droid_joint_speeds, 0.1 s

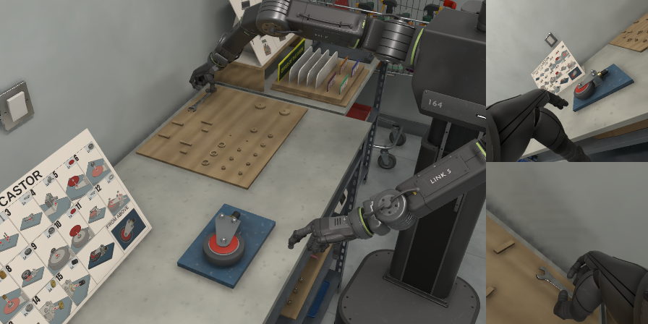R joints 120 63 115 72 -79 -25 -71, 118 -806 69, 1 2 -100, 7 -100 -2, 13, tips 14 21 90, 14 58 91, 5 37 62, -8 34 56, -18 33 51. L joints 103 -6 -142 68 61 9 63, 590 -148 117, 13 -26 -96, -43 85 -29, 81, tips 13 10 103, 20 -86 105, 5 -90 106, -8 -34 55, -18 -33 50. Torso joints 771. Base. Camera 1311 147 938, -66 -44 -61, -55 83 0

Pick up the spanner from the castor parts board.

[-0.04, 0.38, 0.25, -0.45, -0.43, 0.19, 0.18, 0.83, 0.000, 0.000, 0.000, 0.000, 0.000, 0.000, 0.000, 0.000, 0.000, 0.000, 0.000, 0.000, 0.000, 0.000, 0.000, -0.01, 0.00, 0.00, -0.01, 0.00, 0.00, -0.01, 0.00, 0.000, 0.000, 0.000, 0.000, 0.000, 0.000, 0.000, 0.000, 0.000, 0.000, 0.000, 0.000, 0.000, 0.000, 0.000, 0.004, 0.000, 0.000, 0.00]
